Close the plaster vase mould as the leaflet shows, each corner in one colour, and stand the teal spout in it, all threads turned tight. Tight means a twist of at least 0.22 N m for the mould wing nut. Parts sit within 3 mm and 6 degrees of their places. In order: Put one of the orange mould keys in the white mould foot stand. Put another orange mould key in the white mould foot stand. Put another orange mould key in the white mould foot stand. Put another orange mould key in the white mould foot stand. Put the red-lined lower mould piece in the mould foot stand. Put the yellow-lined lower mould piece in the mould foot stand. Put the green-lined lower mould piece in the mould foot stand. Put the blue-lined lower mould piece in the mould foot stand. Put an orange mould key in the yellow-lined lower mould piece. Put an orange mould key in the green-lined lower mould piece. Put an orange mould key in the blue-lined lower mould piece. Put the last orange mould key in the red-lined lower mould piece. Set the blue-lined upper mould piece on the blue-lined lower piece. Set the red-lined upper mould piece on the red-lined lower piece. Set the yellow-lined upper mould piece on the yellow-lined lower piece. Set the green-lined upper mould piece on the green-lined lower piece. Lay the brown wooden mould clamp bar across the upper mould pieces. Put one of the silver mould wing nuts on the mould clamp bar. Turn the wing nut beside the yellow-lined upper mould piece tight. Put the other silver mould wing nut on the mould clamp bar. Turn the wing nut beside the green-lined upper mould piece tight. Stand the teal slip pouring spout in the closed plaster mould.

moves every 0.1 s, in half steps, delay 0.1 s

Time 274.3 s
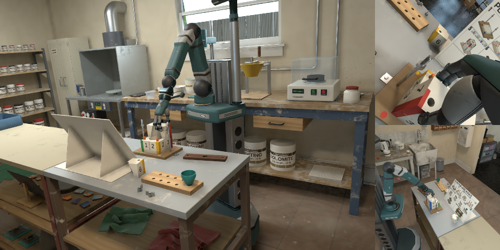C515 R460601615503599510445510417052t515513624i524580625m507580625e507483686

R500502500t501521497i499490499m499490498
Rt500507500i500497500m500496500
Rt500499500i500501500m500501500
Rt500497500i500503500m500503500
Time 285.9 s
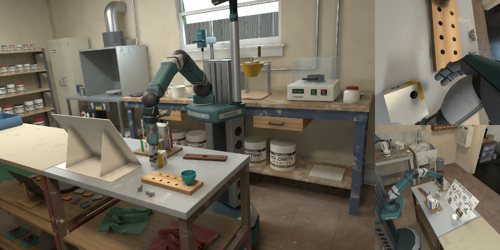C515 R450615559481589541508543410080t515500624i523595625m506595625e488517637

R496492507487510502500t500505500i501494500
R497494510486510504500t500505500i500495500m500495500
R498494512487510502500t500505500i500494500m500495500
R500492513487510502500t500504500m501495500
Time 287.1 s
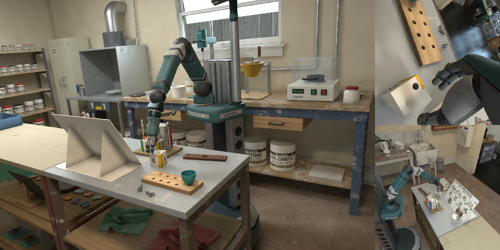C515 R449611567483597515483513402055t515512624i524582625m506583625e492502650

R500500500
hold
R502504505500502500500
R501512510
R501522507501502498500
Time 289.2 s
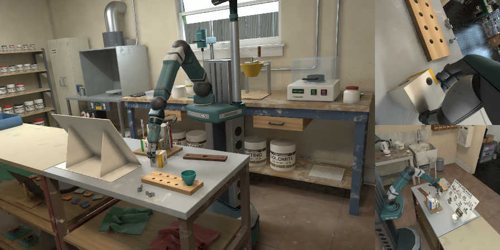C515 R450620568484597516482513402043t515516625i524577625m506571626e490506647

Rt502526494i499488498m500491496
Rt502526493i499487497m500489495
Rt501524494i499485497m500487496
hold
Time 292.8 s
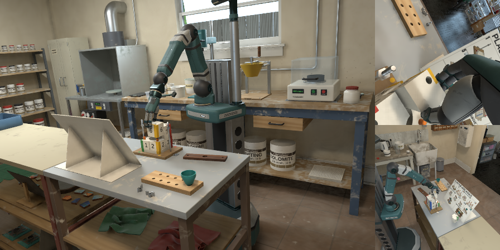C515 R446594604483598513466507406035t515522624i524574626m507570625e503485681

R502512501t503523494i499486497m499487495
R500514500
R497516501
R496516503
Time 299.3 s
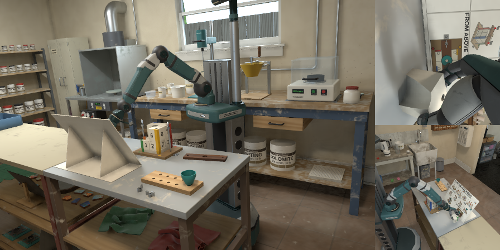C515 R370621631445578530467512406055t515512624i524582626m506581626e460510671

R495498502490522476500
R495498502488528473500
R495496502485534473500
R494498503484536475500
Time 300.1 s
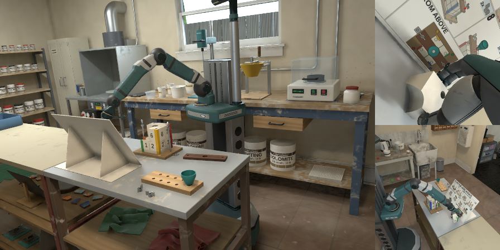C515 R370620632488596526433512427055t515512624i524582626m507582626e457513672

R497500505486530488500
R498500504490522492500
R498500504494514494500
hold
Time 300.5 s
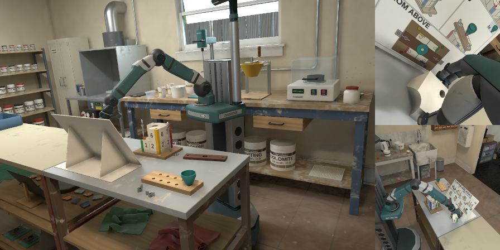C515 R370620632502599517419512442055t515512624i524582626m507582626e456514673

hold
hold
Rt501503500i500499500m500498500
Rt499500500i500499500m500499500
Rt500498500i500502500m500502500
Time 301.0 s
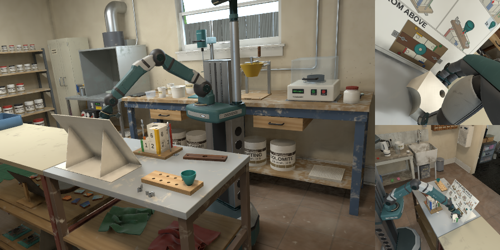C515 R369620632504599516418512444055t515512625i524582626m507582626e456514673

Rt500496500i500505500m500505500
Rt500492500i500509500m500509500
Ri500507500
Rt500496500m500504500
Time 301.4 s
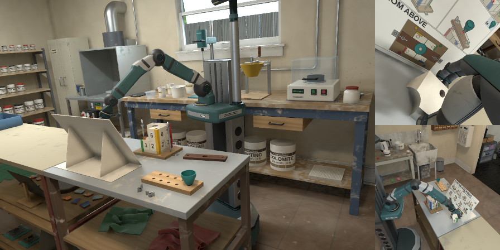C515 R369620633504599516418512444062t515509625i524585626m507585626e456515673

hold
hold
hold
R500490500
R500472500
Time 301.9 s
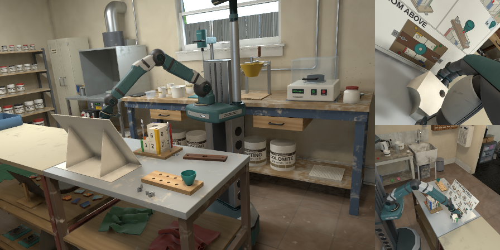C515 R369620633504599516418512444073t515503625i524591626m507591626e456515673

R499464497496506498500
R498466495490516497500
R497474494489522496500t500502500m500499500
R500480496487524495500t501505500i499498500m500497500
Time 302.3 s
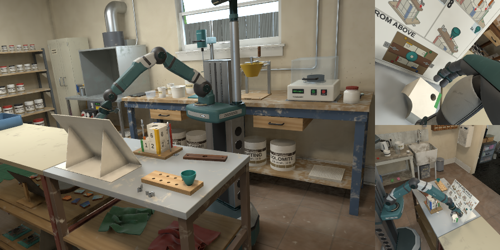C515 R369613632506599511414511450072t515503625i524591626m507591626e458512674

R500486496487526495500t500504500i500496500m500496500
R502488496487526495500t500502500i500496500
R503490495485526494500t500503500i500499500
R501490494485528494500t500501500i500498500m500498500
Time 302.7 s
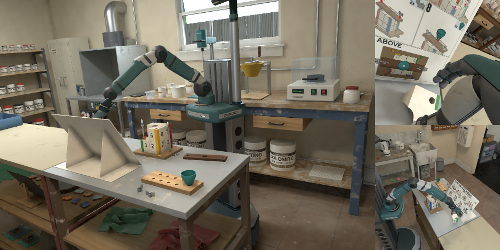C515 R370610630511599499406510467065t515507625i524587626m507587626e459510674

R501498494486526492500t500503500i500499500
R500510496489520494500t500499500
R501514498494510499500t500503500i500499500m500498500
R500508500497504501500t500499500m500500499
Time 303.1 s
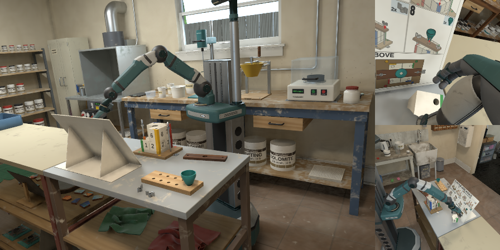C515 R370611628515598488402512482062t515509625i524586626m507585626e459510674

hold
R500500500m500501500
hold
R500510500
R500526500
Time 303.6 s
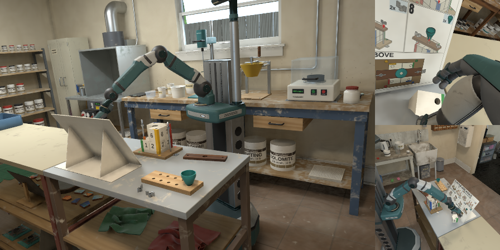C515 R370611628514598487402512483062t515508625i524585626m507586625e459510674

R500538500
R500540500
R502530501
R502514501
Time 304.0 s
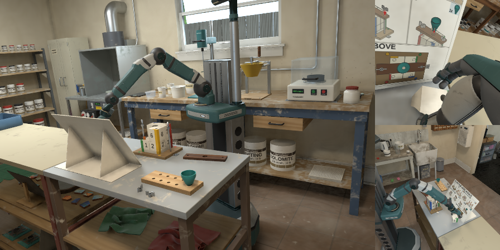C515 R370618628514598487402512483062t515508625i524585626m507586625e456513673

hold
hold
Rt500504500i500496500m500495500
hold
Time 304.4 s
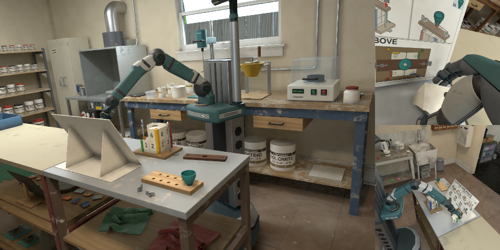C515 R370620629514598487402512483062t515508625i524585626m507586625e456514673

Rt500504500i500496500m500495500
Rt500504500i500495500m500498500
Rt500504500i500495500m499500500
Rt500504500i500495500m500501500
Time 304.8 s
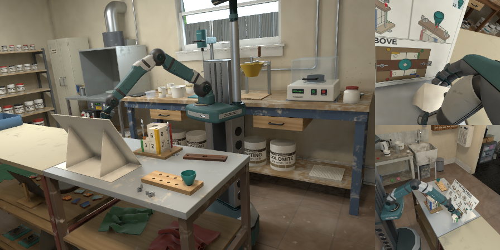C515 R370620628514598487402512483053t515513625i524580626m507581625e456514673

Rt500504500i500494500
Rt500499500i500494500
Ri500494500
Rt500501500i500499500m500499500
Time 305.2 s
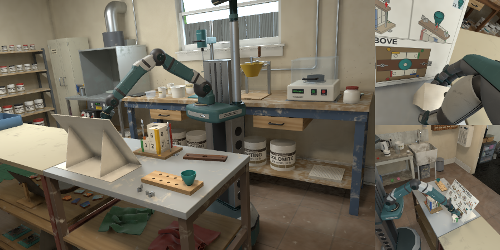C515 R370620629514598487402512483048t515515625i524573626m507583625e456514673

Rt501512498i499496499m500494499
Rt501523496i499491498m500490498
Rt502527494i498487497m499487497
hold
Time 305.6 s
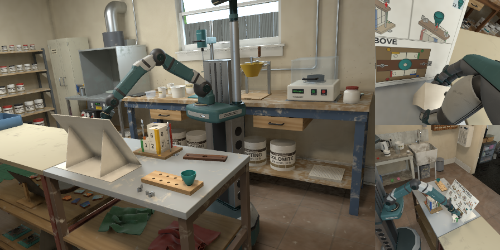C515 R370620628514598487402511482043t515519624i524572626m507581625e456514673

Rt502524494i498485496m499485496
hold
hold
R502486501m500486497
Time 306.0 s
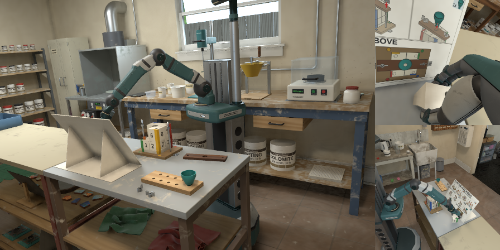C515 R370620628514598487402511482041t515520624i524572625m506580625e456514673

R508470498
R529456489500498500500
R553448479500494500500
R572444469500490500500
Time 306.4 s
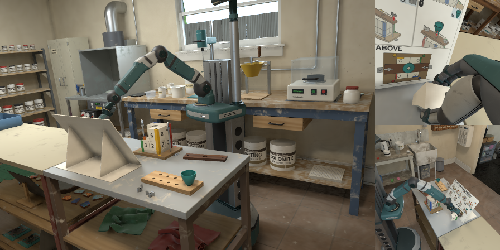C515 R375614627514598487402512481041t515520624i524572625m507580625e459510674

R580444462500488500500
R585444457498488499500
R587442458498488499500
R587442466500486500500
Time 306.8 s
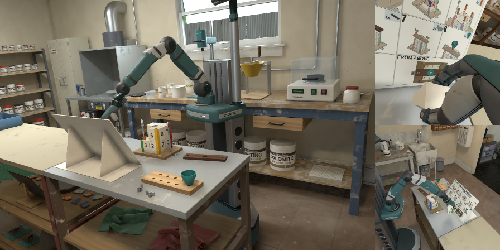C515 R392602619515598487404511473041t515520624i524572625m507580625e472499674

R592442473500486500500
R595444477498486499500
R598446479498486499500
R599450481498486499500
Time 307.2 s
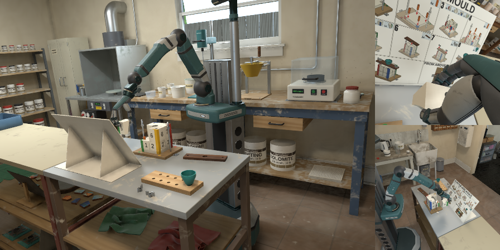C515 R412590614515598487408510463041t515520624i524572625m507580625e487490678

R598454483498486499500
R593466485499486497500
R581478485499488497500
R555494487498492499500
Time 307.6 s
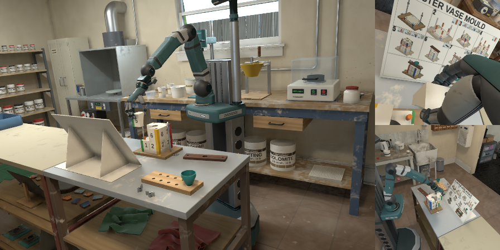C515 R432581611517598488412509454041t516520624i524572625m507580625e501484686

R530504491
R515506494501498498500
hold
hold
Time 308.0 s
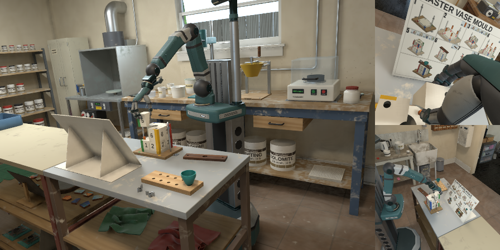C515 R438582610518598488413510451041t516520624i524572625m507580625e505483688

hold
R500502500498496504500
R500508500498492508500
R500518500
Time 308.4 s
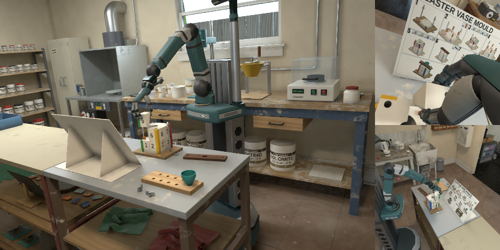C515 R438582610516598488414508449041t516520624i524572625m507580625e505483688

R502528501
R500534500
R500534500
R499532502
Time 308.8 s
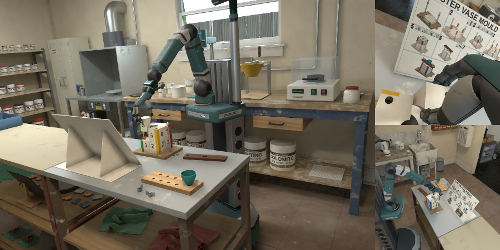C515 R438589610515598488415506448041t516520624i524572625m507580625e503484686

R499530502
R501524503499500502500
R504516505
R504512505
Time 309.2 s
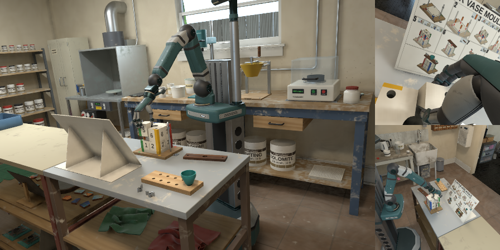C515 R438595610514598488415506448041t516520624i524572625m507580625e500485683

R502512501
R500514500
R503514499
R504514497500498500500t500523494i499485496
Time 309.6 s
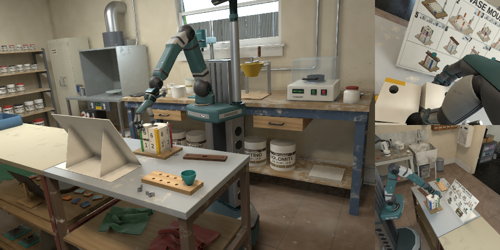C515 R439598610514598488415506448041t516520624i524572625m507580625e499485681

R504514497
hold
R500502500
hold
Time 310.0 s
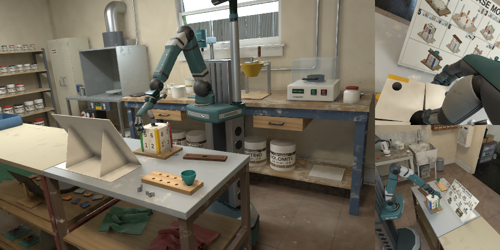C515 R439601610514598488415506447041t514520624i524571625m507580625e498486680

hold
Rt502518497i499489498m499489498
R502500501t501506499i500496499m500496499
Rt500499500i500501500m500501500
Rt500497500i500503500m500503500
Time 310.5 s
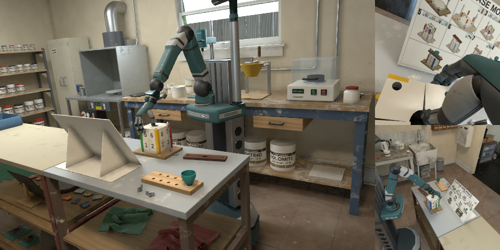C515 R439601610514598488415506447042t515519624i525571625m507581625e498486680

R500500500t500496500i500505500m500505500
Rt500494500i499510500m500505500
Ri499508500m500502500
Rt501497500i499504500m500497500
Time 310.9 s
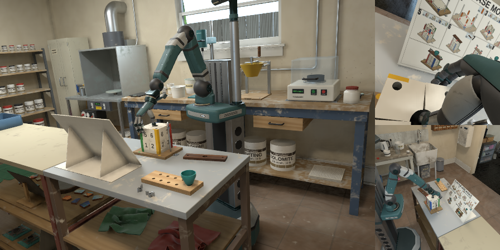C515 R439601610514598488415506447054t514513624i524580626m507586625e498486680

R500496500m500496500
R500478500
R500462500
R503464499
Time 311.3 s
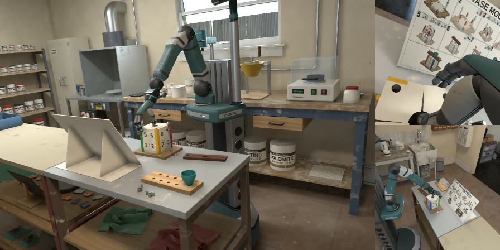C515 R439598610514598488415506447055t515512624i524581625m507582625e499486681

R502474496
R508482489499496502500
R519488478500490504500
R535492457498482508500
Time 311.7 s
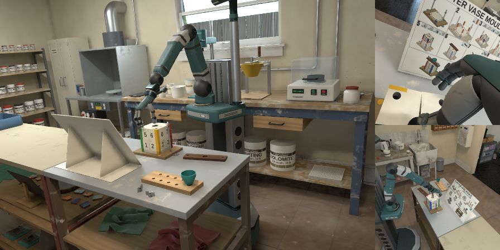C515 R441592608514598488416505445055t515512624i524581625m507582625e502484684

R550496434497474510500t500499501i500501500m500501500
R559498421494470511500
R564500416493470512500t500499500i500502500
R567506432493470512500t500499500m500501500
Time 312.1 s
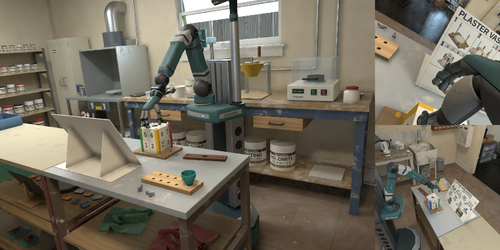C515 R449591596509599488427498432057t515511625i524582625m507583625e503485681

R570518452491472513500t500498500i500502500m500502500
R579540477488474514500
R584558496487474516500t500498500i500502500m500502500
R586568506486472517500
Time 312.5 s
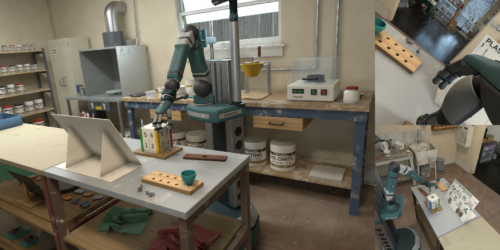C515 R466597586501598482446485417060t515509625i524584625m507585625e504486676

R587572509486472517500t500498500i500502500m500501500
R584574505484474516500t500499500
R578574504485476515500
R558568502490480510500
